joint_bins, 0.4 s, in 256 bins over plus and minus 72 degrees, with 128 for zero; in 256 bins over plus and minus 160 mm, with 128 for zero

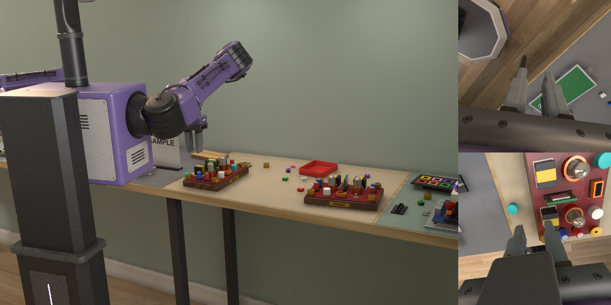R joints 118 25 53 94 -42 -79 87, 515 -107 118, -1 -2 -100, -16 -99 2, 29. L joints 124 78 65 128 -43 -112 18, 390 291 184, -1 0 -100, 92 38 -1, 23. Torso joints 724. Base. Camera -1060 -872 600, 89 36 -28, 36 -93 -5

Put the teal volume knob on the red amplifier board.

119 119 125 120 123 137 127 78 128 128 128 128 128 128 128 64 128 128 128 128
